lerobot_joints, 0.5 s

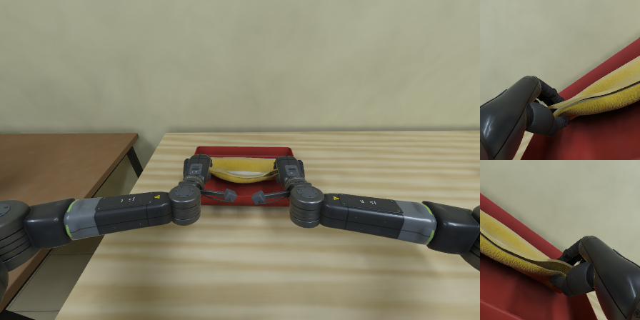R joints 87 41 -94 112 -1 -71 93, 625 -128 53, 61 0 -79, 79 1 61, 4, tips 16 35 125, 21 54 126, 4 55 125, -12 50 122, -27 50 109. L joints 87 37 -95 108 -3 -72 95, 640 109 51, 64 0 -77, -77 -1 -64, 6, tips 16 -34 125, 22 -56 126, 4 -55 125, -13 -49 122, -28 -51 109. Torso joints 178. Base. Head 0 29. Camera 172 0 470, 78 0 -62, 0 -100 0
{"right_j1.pos": 87.2, "right_j2.pos": 41.2, "right_j3.pos": -94.3, "right_j4.pos": 112.4, "right_j5.pos": -0.5, "right_j6.pos": -70.7, "right_j7.pos": 93.2, "right_grip.pos": 5, "right_thumb_x.pos": 15.8, "right_thumb_y.pos": 34.9, "right_thumb_z.pos": 124.8, "right_index_x.pos": 21.4, "right_index_y.pos": 54.0, "right_index_z.pos": 125.5, "right_middle_x.pos": 3.6, "right_middle_y.pos": 54.8, "right_middle_z.pos": 125.2, "right_ring_x.pos": -12.4, "right_ring_y.pos": 50.1, "right_ring_z.pos": 122.3, "right_little_x.pos": -27.2, "right_little_y.pos": 50.1, "right_little_z.pos": 109.3, "left_j1.pos": 86.7, "left_j2.pos": 36.7, "left_j3.pos": -94.8, "left_j4.pos": 108.0, "left_j5.pos": -3.1, "left_j6.pos": -71.8, "left_j7.pos": 95.2, "left_grip.pos": 7, "left_thumb_x.pos": 15.8, "left_thumb_y.pos": -34.4, "left_thumb_z.pos": 125.0, "left_index_x.pos": 22.3, "left_index_y.pos": -56.0, "left_index_z.pos": 125.8, "left_middle_x.pos": 3.7, "left_middle_y.pos": -55.5, "left_middle_z.pos": 125.3, "left_ring_x.pos": -12.9, "left_ring_y.pos": -48.7, "left_ring_z.pos": 121.9, "left_little_x.pos": -28.0, "left_little_y.pos": -51.3, "left_little_z.pos": 109.4, "t1.pos": 177.8, "forward.pos": 0.0, "left.pos": 0.0, "turn_left.pos": 0.0, "pan.pos": -0.1, "tilt.pos": 28.7}

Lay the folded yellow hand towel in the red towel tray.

{"right_j1.pos": 88.5, "right_j2.pos": 41.0, "right_j3.pos": -93.4, "right_j4.pos": 111.6, "right_j5.pos": 6.4, "right_j6.pos": -70.1, "right_j7.pos": 90.3, "right_grip.pos": 14, "right_thumb_x.pos": 14.6, "right_thumb_y.pos": 30.6, "right_thumb_z.pos": 124.0, "right_index_x.pos": 20.9, "right_index_y.pos": 64.3, "right_index_z.pos": 124.7, "right_middle_x.pos": 3.7, "right_middle_y.pos": 63.9, "right_middle_z.pos": 125.0, "right_ring_x.pos": -12.5, "right_ring_y.pos": 64.8, "right_ring_z.pos": 121.7, "right_little_x.pos": -27.5, "right_little_y.pos": 61.3, "right_little_z.pos": 109.2, "left_j1.pos": 87.9, "left_j2.pos": 36.8, "left_j3.pos": -94.0, "left_j4.pos": 107.8, "left_j5.pos": 3.3, "left_j6.pos": -70.6, "left_j7.pos": 92.3, "left_grip.pos": 14, "left_thumb_x.pos": 15.4, "left_thumb_y.pos": -30.5, "left_thumb_z.pos": 123.9, "left_index_x.pos": 20.6, "left_index_y.pos": -64.2, "left_index_z.pos": 124.6, "left_middle_x.pos": 3.8, "left_middle_y.pos": -63.8, "left_middle_z.pos": 125.2, "left_ring_x.pos": -12.9, "left_ring_y.pos": -63.5, "left_ring_z.pos": 121.7, "left_little_x.pos": -27.9, "left_little_y.pos": -63.3, "left_little_z.pos": 109.4, "t1.pos": 177.8, "forward.pos": 0.1, "left.pos": 0.1, "turn_left.pos": 0.0, "pan.pos": -0.1, "tilt.pos": 28.6}
